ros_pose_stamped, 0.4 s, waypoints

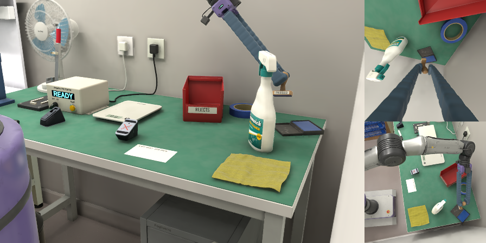R 998 -124 973, 6 -69 -72, 98 16 -8, 28. Camera -116 -460 1203, 80 50 -33, 54 -84 1
pose: {position: {x: 0.9981, y: -0.1243, z: 0.9730}, orientation: {x: 0.589, y: 0.717, z: -0.267, w: 0.261}}
gripper: {position: 0.0278}

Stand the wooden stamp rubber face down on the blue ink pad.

pose: {position: {x: 1.0202, y: -0.1780, z: 0.9634}, orientation: {x: 0.742, y: 0.575, z: -0.193, w: 0.287}}
gripper: {position: 0.0182}
